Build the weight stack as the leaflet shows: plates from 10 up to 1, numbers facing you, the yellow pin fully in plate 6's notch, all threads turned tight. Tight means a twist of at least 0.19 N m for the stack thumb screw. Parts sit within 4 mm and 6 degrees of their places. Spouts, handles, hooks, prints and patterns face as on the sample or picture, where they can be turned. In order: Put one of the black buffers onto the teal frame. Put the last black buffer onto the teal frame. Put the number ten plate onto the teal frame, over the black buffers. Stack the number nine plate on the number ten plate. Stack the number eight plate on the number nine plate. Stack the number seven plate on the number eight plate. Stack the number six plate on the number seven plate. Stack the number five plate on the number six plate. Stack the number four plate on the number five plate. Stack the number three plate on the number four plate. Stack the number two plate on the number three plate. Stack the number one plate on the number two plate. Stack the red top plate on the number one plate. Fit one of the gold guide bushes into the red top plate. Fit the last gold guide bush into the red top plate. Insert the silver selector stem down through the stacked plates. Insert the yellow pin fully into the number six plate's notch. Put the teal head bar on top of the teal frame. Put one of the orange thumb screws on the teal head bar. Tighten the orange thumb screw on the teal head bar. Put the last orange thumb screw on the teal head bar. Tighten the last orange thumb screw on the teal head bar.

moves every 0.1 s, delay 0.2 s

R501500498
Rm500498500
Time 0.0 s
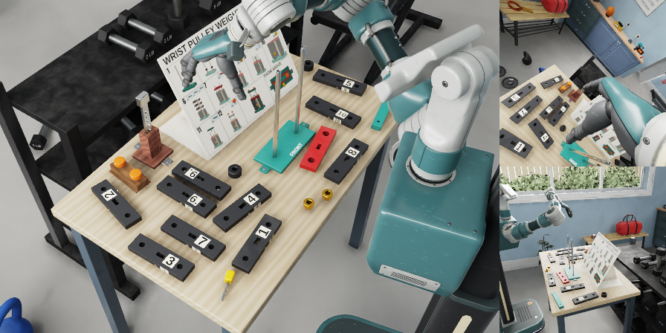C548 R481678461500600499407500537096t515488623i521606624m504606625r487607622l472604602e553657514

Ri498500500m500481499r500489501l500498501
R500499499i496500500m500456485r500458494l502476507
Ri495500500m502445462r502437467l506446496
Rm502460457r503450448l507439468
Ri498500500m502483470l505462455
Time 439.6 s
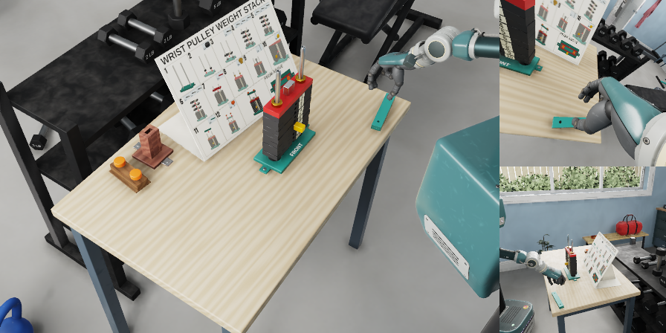C548 R589750544487599492429497570042t515518625i524576625m506576625r490540566l478539560e668674478

R509510506506483496500
R508508506506485497500
R506506504505488497500
R503503502503493498500
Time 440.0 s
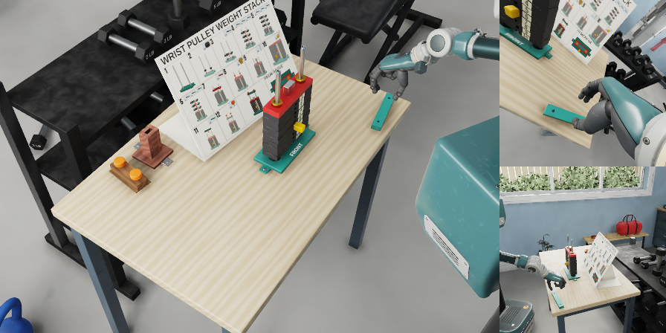C548 R593754548496600499412497548042t515518625i524576625m506576625r490540566l478539560e665679478

hold
hold
hold
hold
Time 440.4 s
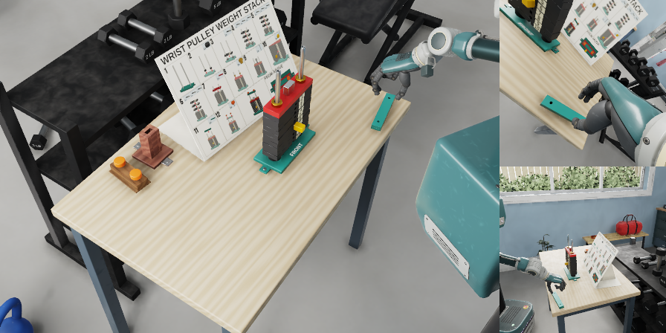C548 R594755549497600501410497543042t515518625i524576625m506576625r490540566l478539560e664680478

hold
R499498499
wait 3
R500513499e493505500
R500526499
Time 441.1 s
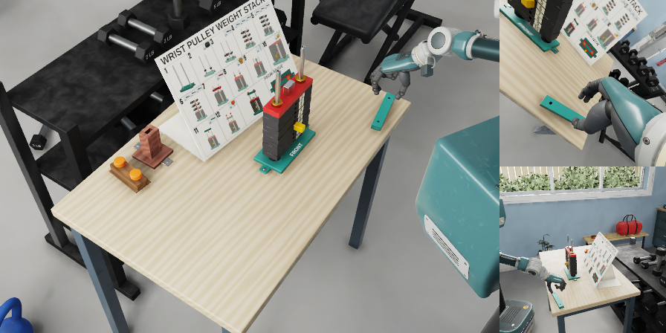C548 R594755549497600501410497543042t515518625i524576625m506576625r490540566l478539560e664680478

R499531498
R499527498
R500521499
R500516499
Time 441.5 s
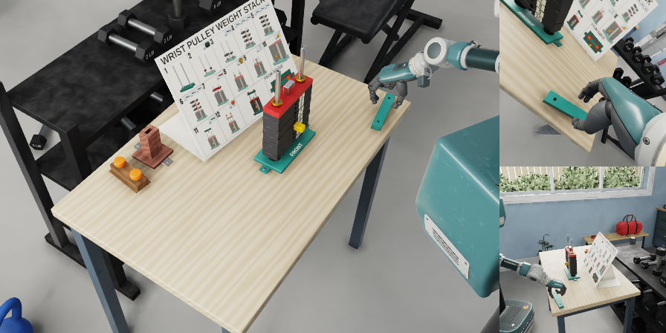C548 R594767549497600501410497543042t515518625i524576625m506576625r490540566l478539560e659686478

R499509498
hold
hold
hold
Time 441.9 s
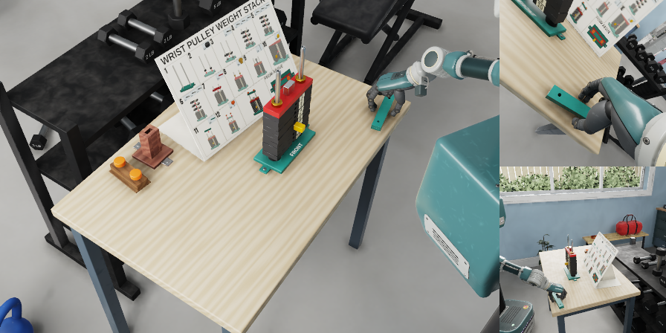C548 R594771549497600501410497543042t515518625i524576625m506576625r490540566l478539560e656689477

Rt500506500i500496500m500495500
hold
Rt500505500i500496500m500494500
Rt500505500i500496500m500494500
Rt500505500i500496500m500494500
